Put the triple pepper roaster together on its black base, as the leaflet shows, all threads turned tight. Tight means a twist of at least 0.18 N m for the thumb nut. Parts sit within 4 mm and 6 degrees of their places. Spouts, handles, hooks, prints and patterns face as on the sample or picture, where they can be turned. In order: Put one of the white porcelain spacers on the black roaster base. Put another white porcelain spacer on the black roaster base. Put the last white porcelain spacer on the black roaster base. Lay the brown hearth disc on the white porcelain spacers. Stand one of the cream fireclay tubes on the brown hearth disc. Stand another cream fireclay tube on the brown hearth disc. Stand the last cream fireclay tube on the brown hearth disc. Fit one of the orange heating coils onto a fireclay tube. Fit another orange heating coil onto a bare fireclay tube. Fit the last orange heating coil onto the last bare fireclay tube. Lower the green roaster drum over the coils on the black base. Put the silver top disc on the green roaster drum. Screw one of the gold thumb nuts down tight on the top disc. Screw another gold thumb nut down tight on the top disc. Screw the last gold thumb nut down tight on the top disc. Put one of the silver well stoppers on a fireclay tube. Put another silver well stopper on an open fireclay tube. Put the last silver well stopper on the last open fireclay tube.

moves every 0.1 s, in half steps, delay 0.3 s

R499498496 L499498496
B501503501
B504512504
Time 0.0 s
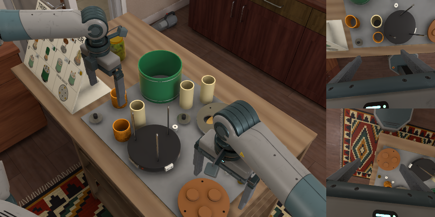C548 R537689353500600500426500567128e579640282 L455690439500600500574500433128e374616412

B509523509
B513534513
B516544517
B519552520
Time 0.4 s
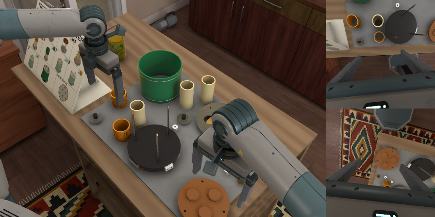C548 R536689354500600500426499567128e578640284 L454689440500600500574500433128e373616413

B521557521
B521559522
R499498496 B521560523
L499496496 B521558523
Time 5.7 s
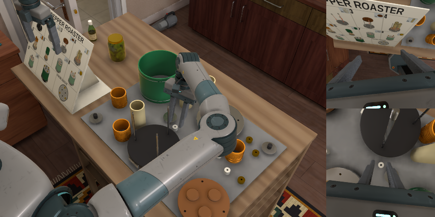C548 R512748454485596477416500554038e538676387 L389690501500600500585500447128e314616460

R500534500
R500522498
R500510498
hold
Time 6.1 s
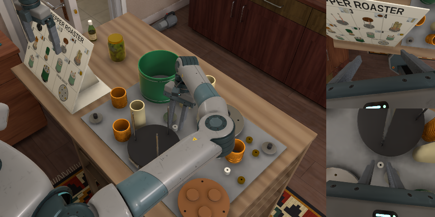C548 R512754455485596476416500554038e537680388 L389690501500600500585500447128e314616460

hold
hold
R500498498502500500479
hold
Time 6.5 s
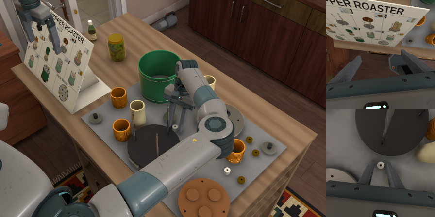C548 R512757455485596477416500554038e537681388 L389690501500600500585500447128e314616460

hold
hold
R501490496
R501474496
R501444496
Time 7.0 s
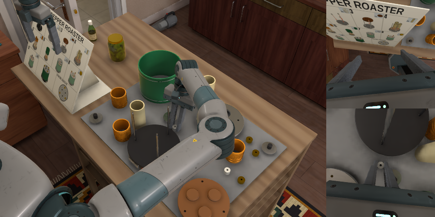C548 R512757455486596477416500554020e537681388 L389690501500600500585500447128e314616460

R500406498
R500374498e492434502
R497352496e488424502
R494344489498506502500e487418498
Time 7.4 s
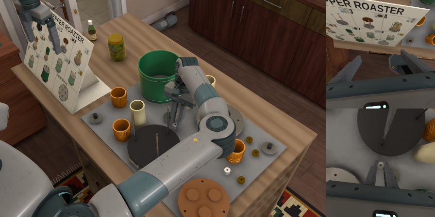C548 R512754455485596477416500554020e538679387 L389690501500600500585500447128e314616460

R490342478498514502500
R485346464498528500500
R476356450500546500500
R473378442500552500500
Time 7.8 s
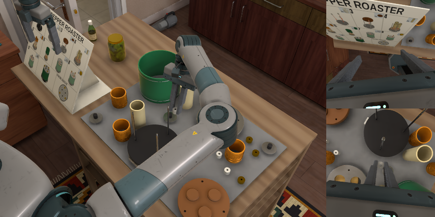C548 R512731455485596477416500554020e537667386 L389690501500600500585500447128e314616460

R475406446500550502500e520448443
R479444455498538502500
R484482469498526502500
R490514480498516500500
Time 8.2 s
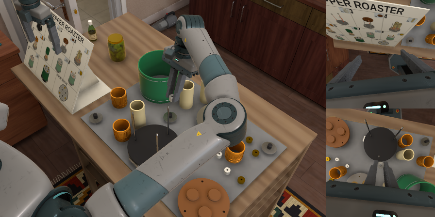C548 R507704447480596482433500574020e539654378 L389690501500600500585500447128e314616460

R496532489
R498534492
hold
R499508496500500502500
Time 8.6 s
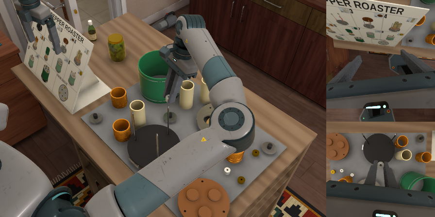C548 R505701442477596485445500584020e542650371 L389690501500600500585500447128e314616460

hold
hold
hold
R498500500
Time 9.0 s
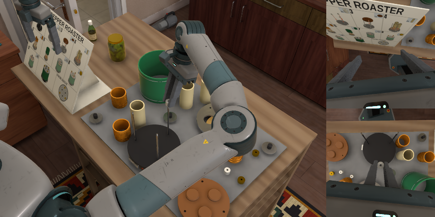C548 R505705441477596485446500584020e543652370 L389690501500600500585500447128e314616460

R496504501
R496512501
R498518498
R500524498
R502532498
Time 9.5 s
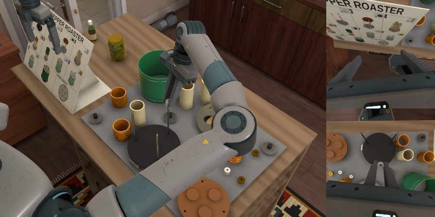C548 R505705442476596485446500584020e543652370 L389690501500600500585500447128e314616460

R502550498
R499568496e507532505
R499582496
R500586498
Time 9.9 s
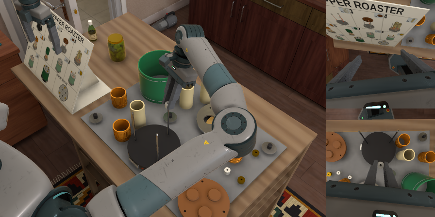C548 R505709442476596485446500584020e544655371 L389690501500600500585500447128e314616460

R500590498
R500590498
R500590498
R499588496e503542507
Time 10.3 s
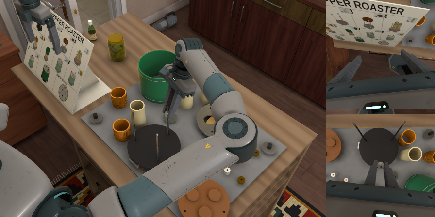C548 R505720442476596485446500584020e546661371 L389690501500600500585500447128e314616460

R499576496
R500562498
R500544498
R500530498
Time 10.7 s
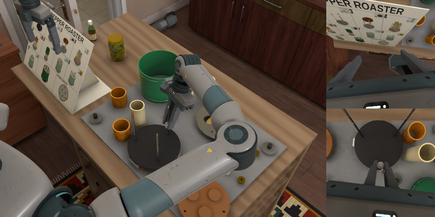C548 R504738442476596485446500584020e547669371 L389690501500600500585500447128e314616460

R500516498
hold
hold
R500500498500500498518
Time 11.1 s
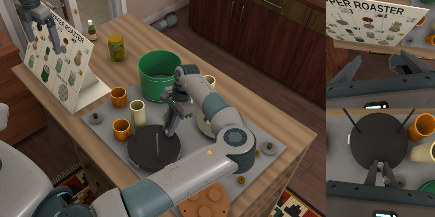C548 R505747442476596485446500584020e547673372 L389690501500600500585500447128e314616460

hold
R500498498
hold
R500494498
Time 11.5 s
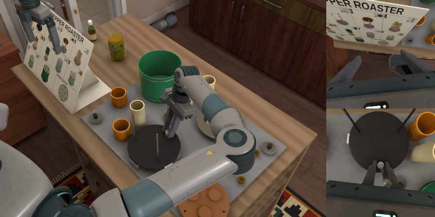C548 R505748442476596485446500584038e547674372 L389690501500600500585500447128e314616460

R500482498
R500462498
R500426498
R499392496
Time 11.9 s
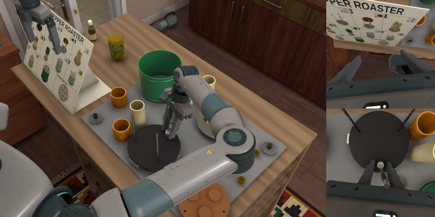C548 R505748442477596485446500584038e547674372 L389690501500600500585500447128e314616460

R500364498e489432496
R501350496e485424497
R507350495502502500500e485424495
R515360491504504497500e486430490
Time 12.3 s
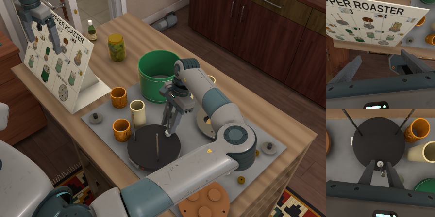C548 R505738442477596485446500584038e547669371 L389690501500600500585500447128e314616460

R528390486505508493500
R543426481508514486500
R564472473510522478500
R583510468514530469500
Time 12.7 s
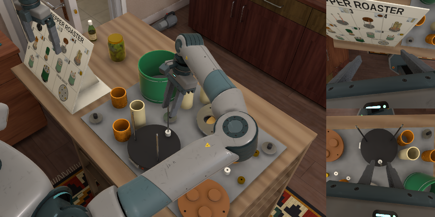C548 R506713442477596486447500585038e545656369 L389690501500600500585500447128e314616460

R606546459516540458500
R623566454518548448500e531504419
R631582448517550442500e527510428
R626592447513550442500e521518449
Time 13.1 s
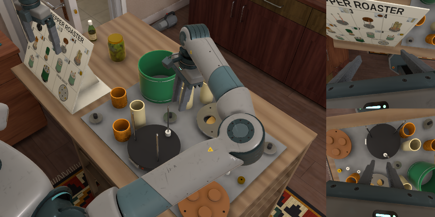C548 R515705438488599494457500590038e547650361 L389690501500600500585500447128e314616460

R613604452509542449500
R596614457504534458500
R573622468501524471500
R550622476501516482500
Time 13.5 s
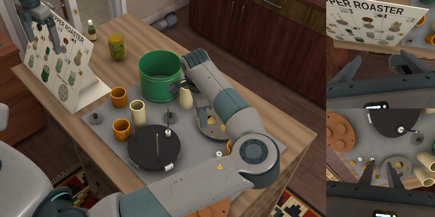C548 R537718430519598503485500599038e552652348 L389690501500600500585500447128e314616460

R528600485500508490500
R512570489
R503536495e500514510
hold
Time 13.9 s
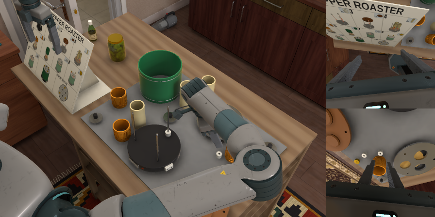C548 R551739424538592499502500600038e555661347 L389690501500600500585500447128e314616460

R498504498
hold
hold
hold
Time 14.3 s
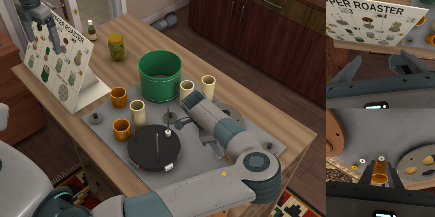C548 R553748423541591498504500600038e555665347 L389690501500600500585500447128e314616460

hold
hold
R498498498
R498498500
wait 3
R499508496
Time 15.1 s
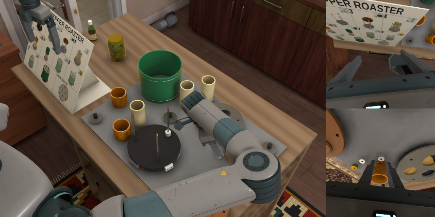C548 R553749423540591499504500600038e555665348 L389690501500600500585500447128e314616460

R499520496500502500500
R499532496
R500538498
R500536498
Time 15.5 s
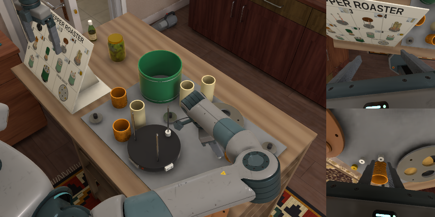C548 R553750424540591499504500600038e555665348 L389690501500600500585500447128e314616460

R500528498
hold
R500504498
hold
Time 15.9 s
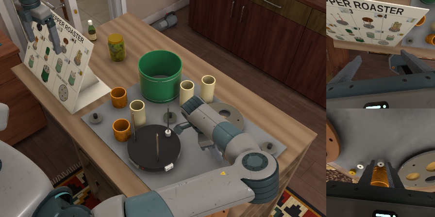C548 R553756423540591498505500600038e555668349 L389690501500600500585500447128e314616460

hold
R500500498500500498479
hold
hold
hold
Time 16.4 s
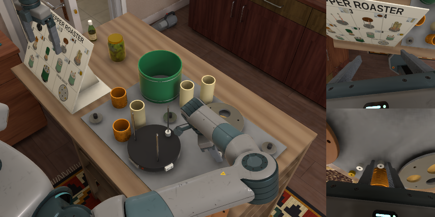C548 R553757423540591498505500600038e556669349 L389690501500600500585500447128e314616460

R498492498
R498478498
R496450499
R493418497
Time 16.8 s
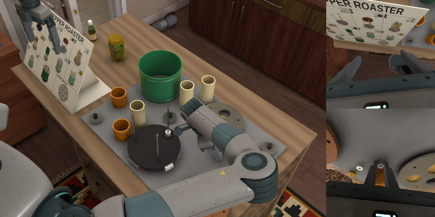C548 R553757423541591498505500600020e555669350 L389690501500600500585500447128e314616460

R482390493500502500500
R466372492500504500500e487436496
R445368488500506500500e482428503
R426372486500508500500e476426513
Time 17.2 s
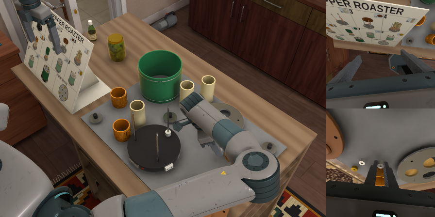C548 R553751423541591498505500600020e555666348 L389690501500600500585500447128e314616460

R408386479498512500500e472430524
R393400476498514500500e468434533
R381416474498518502500e463436542
R372428472500520502500e452424548
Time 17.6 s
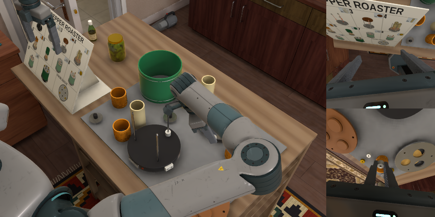C548 R543726422541591497508499600020e553654347 L389690501500600500585500447128e314616460

R366436471500520502500e438410551
R364440471498520500500e435410551
R372450472498518500500e436428551
R390462476498514502500e446448547
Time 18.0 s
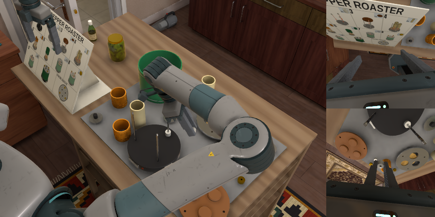C548 R523712417540591493518499598020e547642353 L389690501500600500585500447128e314616460

R417480481500510502500
R442498487500508502500
R466506490
R484506493
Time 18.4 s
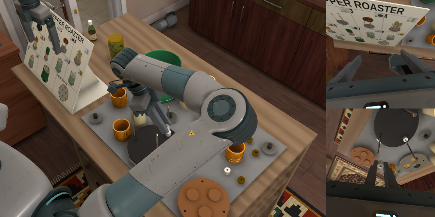C548 R504704414540591489527500596020e536628361 L389690501500600500585500447128e314616460

hold
R499500496
hold
hold
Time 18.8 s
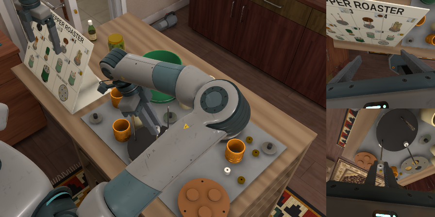C548 R496704412539591488530500595020e532626365 L389690501500600500585500447128e314616460

hold
hold
R502500498
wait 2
R501502496
R501506496
R502512498
R502518498
R502526498
